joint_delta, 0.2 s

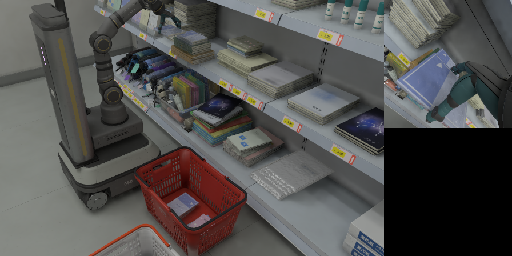R joints 10 -10 6 72 0 80 -4, 415 -11 783, 2 -7 -100, 100 -1 2, 81, tips 14 -18 99, 18 95 101, 4 95 102. Torso joints 9. Base. Camera -516 -1532 1378, 48 68 -56, 82 -58 0

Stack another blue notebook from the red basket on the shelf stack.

R500500500499500500500500t498518505i499484504m501491501
